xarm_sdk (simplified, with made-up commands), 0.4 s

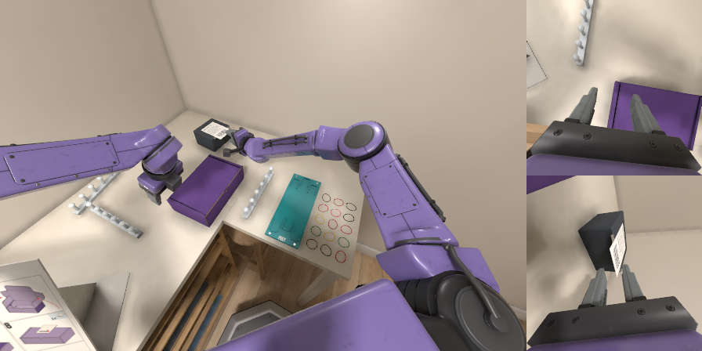R 775 -95 85, 90 32 -29, 24 19 95, 29. L 511 144 146, 25 27 -93, 72 -69 -1, 59. Base. Head -18 50. Camera 124 -24 593, 61 -20 -77, -31 -95 0
right.set_servo_cartesian([775.1, -94.6, 84.5, 107.2, 5.5, 111.5])
right.set_gripper_position(266)
left.set_servo_cartesian([510.9, 144.3, 146.1, -179.4, -21.8, 46.1])
left.set_gripper_position(531)
base.move(0.0, 0.0, 0.0)
head.move(-18.0, 50.1)

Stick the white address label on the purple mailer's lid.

right.set_servo_cartesian([798.6, -74.2, 77.1, 107.1, 5.6, 111.5])
left.set_servo_cartesian([510.8, 144.6, 146.0, -179.4, -21.8, 46.1])
head.move(-18.1, 50.2)
